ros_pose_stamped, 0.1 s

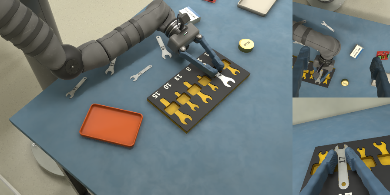R 647 -99 29, 80 -54 -26, -56 -83 0, 17. L 415 94 295, 0 0 -100, 39 92 0, 124. Camera 585 -723 722, -14 56 -81, 98 21 -2
right_pose: {position: {x: 0.6473, y: -0.0985, z: 0.0294}, orientation: {x: 0.759, y: -0.230, z: 0.583, w: 0.177}}
right_gripper: {position: 0.0166}
left_pose: {position: {x: 0.4153, y: 0.0937, z: 0.2947}, orientation: {x: 0.199, y: 0.980, z: 0.000, w: 0.000}}
left_gripper: {position: 0.1240}

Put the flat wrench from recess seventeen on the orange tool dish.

right_pose: {position: {x: 0.6473, y: -0.0986, z: 0.0204}, orientation: {x: 0.759, y: -0.230, z: 0.583, w: 0.177}}
left_pose: {position: {x: 0.4153, y: 0.0937, z: 0.2946}, orientation: {x: 0.199, y: 0.980, z: 0.000, w: 0.000}}
